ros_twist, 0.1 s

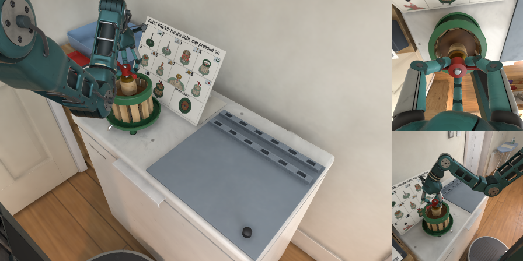R 403 375 229, 0 0 -100, -41 -91 0, 35, tips 0 -25 152, 22 13 152, -23 13 152. Base. Camera 88 -459 789, 42 57 -71, 81 -59 1

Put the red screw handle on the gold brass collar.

twist: {linear: {x: 0.017, y: 0.000, z: 0.013}, angular: {x: 0.00, y: 0.00, z: 0.00}}
gripper: {position: 0.048}
thumb: {thumb_x: 0.000, thumb_y: -0.066, thumb_z: 0.000}
index: {index_x: 0.081, index_y: 0.046, index_z: 0.000}
middle: {middle_x: -0.065, middle_y: 0.043, middle_z: 0.001}
cmd_vel: {linear: {x: 0.000, y: 0.000}, angular: {z: 0.00}}
